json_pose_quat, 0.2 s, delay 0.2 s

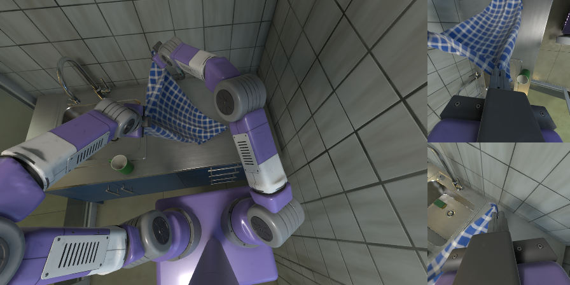R 702 117 406, 70 34 -62, 60 -75 27, 2. L 390 184 408, 47 1 -88, -86 21 -46, 3. Camera 29 -9 973, 40 -6 -91, -15 -99 0
{"right": {"position": [0.702, 0.117, 0.406], "rotation": [0.022, -0.829, -0.351, -0.434], "gripper": 0.002}, "left": {"position": [0.390, 0.184, 0.408], "rotation": [0.193, -0.611, 0.753, -0.148], "gripper": 0.003}}

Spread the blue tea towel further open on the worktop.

{"right": {"position": [0.710, 0.189, 0.477], "rotation": [0.060, -0.779, -0.323, -0.534], "gripper": 0.003}, "left": {"position": [0.387, 0.235, 0.493], "rotation": [0.237, -0.679, 0.673, -0.172]}}
